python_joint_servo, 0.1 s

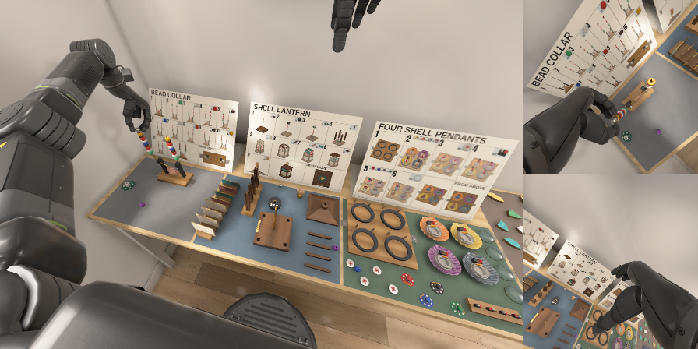R joints 128 14 -78 83 -91 102 -112, 438 -1 579, 0 0 -100, 100 0 0, 96, tips 15 -12 123, 21 106 124, 4 106 125, -13 107 122, -28 104 102. L joints 88 52 -73 32 80 -91 -33, 498 582 254, -49 11 -86, -84 19 50, 17, tips 15 -31 124, 23 -63 126, 6 -63 125, -10 -40 65, -22 -40 58. Torso joints 348. Base. Head 15 49. Camera 73 22 657, 62 17 -76, 25 -97 0
right.servo_j([2.236, 0.252, -1.369, 1.445, -1.586, 1.776, -1.950])
right.gripper.move(0.096)
right.move_thumb(0.015, -0.012, 0.123)
right.move_index(0.021, 0.106, 0.124)
right.move_middle(0.004, 0.106, 0.125)
right.move_ring(-0.013, 0.107, 0.122)
right.move_little(-0.028, 0.104, 0.102)
left.servo_j([1.538, 0.900, -1.266, 0.556, 1.390, -1.588, -0.579])
left.gripper.move(0.017)
left.move_thumb(0.015, -0.031, 0.124)
left.move_index(0.023, -0.063, 0.126)
left.move_middle(0.006, -0.063, 0.125)
left.move_ring(-0.010, -0.040, 0.065)
left.move_little(-0.022, -0.040, 0.058)
torso.move(0.348)
base.move(0.000, 0.000, 0.000)
head.move(0.258, 0.856)

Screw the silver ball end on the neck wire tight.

left.servo_j([1.522, 0.936, -1.244, 0.607, 1.327, -1.581, -0.045])
head.move(0.257, 0.855)
